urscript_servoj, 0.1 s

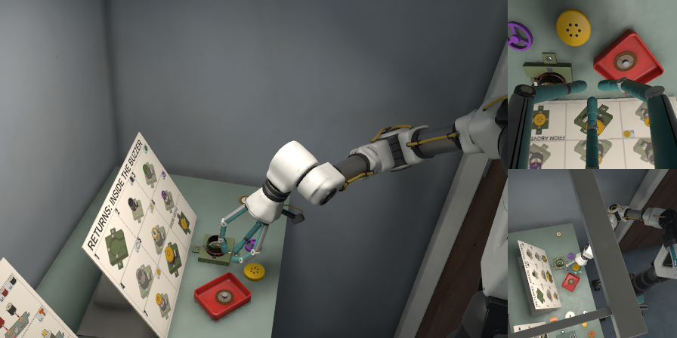R joints 39 37 -62 121 34 -90 -4, 553 -92 890, 37 10 -92, 28 94 21, 18, tips 0 -15 199, 14 8 200, -14 8 200. Torso joints 435. Base. Camera 307 753 1749, 20 -80 -57, -95 -30 8
servoj([0.6807, 0.6420, -1.0737, 2.1085, 0.5923, -1.5627, -0.0779])
rq_move(228)
set_thumb([0.000, -0.015, 0.199])
set_index([0.014, 0.008, 0.200])
set_middle([-0.014, 0.008, 0.200])
set_torso([0.435])
set_base([0.000, 0.000, 0.0000])

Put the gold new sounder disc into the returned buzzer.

servoj([0.6472, 0.7774, -1.0001, 2.1338, 0.6086, -1.5022, -0.0357])
set_thumb([0.000, -0.015, 0.200])
set_index([0.013, 0.008, 0.200])
set_middle([-0.013, 0.007, 0.200])
set_base([0.000, 0.000, 0.0001])
